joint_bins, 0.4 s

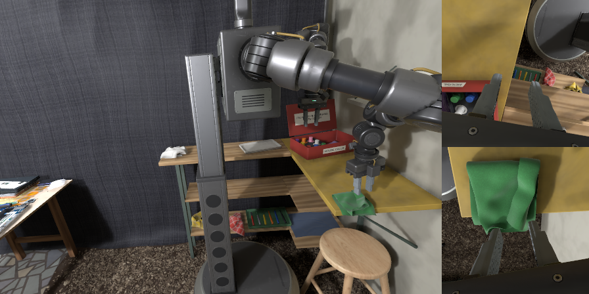R joints 71 36 -102 115 -71 -29 67, 415 -215 84, 10 5 -99, 98 17 10, 35. L joints 103 10 -109 134 -69 -2 120, 349 98 246, 0 0 -100, -100 3 0, 36. Torso joints 836. Base. Camera -72 -891 548, 0 93 -36, 100 -4 -8

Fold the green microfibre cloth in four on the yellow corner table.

141 115 112 115 130 152 167 81 128 128 128 128 128 128 128 84 128 128 128 128
